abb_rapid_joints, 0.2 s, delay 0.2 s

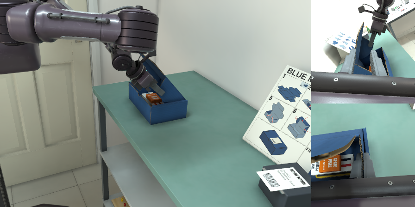R joints 91 36 -111 115 -58 -53 163, 535 -106 981, 72 -1 -70, -4 -100 -3, 2. L joints 80 65 -120 92 30 57 43, 502 152 1067, 10 -99 -1, -80 -8 -59, 28. Torso joints 795. Base. Camera 71 -1030 1470, 39 80 -46, 91 -42 4
T_ROB_R: MoveAbsJ [90.7,36.3,-110.5,115.4,-57.7,-52.5,163.1], vmax, fine, tool0;
T_ROB_R: g_MoveTo 2.2;
T_ROB_L: MoveAbsJ [80.3,64.6,-120.0,91.8,29.6,57.1,43.1], vmax, fine, tool0;
T_ROB_L: g_MoveTo 28.2;
Set_torso [795.4];
Set_base [0.0,0.0,0.0];

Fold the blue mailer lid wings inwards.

T_ROB_R: MoveAbsJ [90.6,36.2,-110.5,115.3,-57.8,-52.6,163.3], vmax, fine, tool0;
T_ROB_R: g_MoveTo 0.4;
T_ROB_L: MoveAbsJ [80.6,58.0,-117.2,87.5,29.2,60.3,43.0], vmax, fine, tool0;
Set_base [0.1,0.0,0.0];
